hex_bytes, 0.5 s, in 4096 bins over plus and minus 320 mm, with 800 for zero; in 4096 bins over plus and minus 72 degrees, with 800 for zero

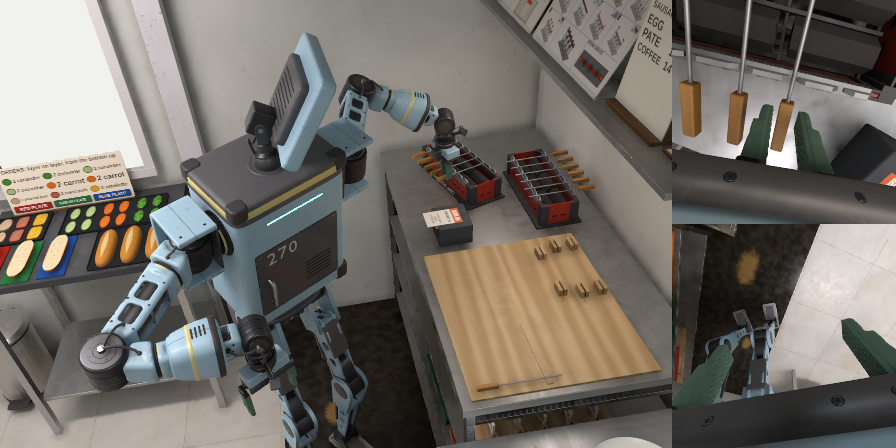R -296 1203 930, 0 100 0, -77 0 -64, 110. L 239 1235 1838, 3 100 1, 38 0 -92, 23. Base. Camera 1337, -7 61 79, 99 12 0

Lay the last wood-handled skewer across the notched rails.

8008008008008008000007AA9E56D88027F6827CA6800800800
